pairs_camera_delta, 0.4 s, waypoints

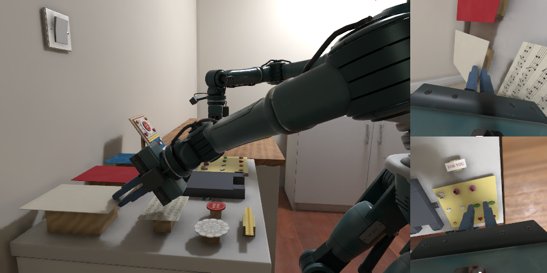R 39 5 983, 0 98 19, 11 -19 98, 21. L -166 122 547, -81 54 22, 57 82 8, 8. Base. Camera 291, 0 -98 -19

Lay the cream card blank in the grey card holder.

R: position x=+0 y=+0 z=+0 | L: position x=+1 y=-3 z=-1 rotation rx=+0.6 ry=-0.5 rz=+2.6 grip=-8 | base forward=+0 left=+0 turn_left=+0.0
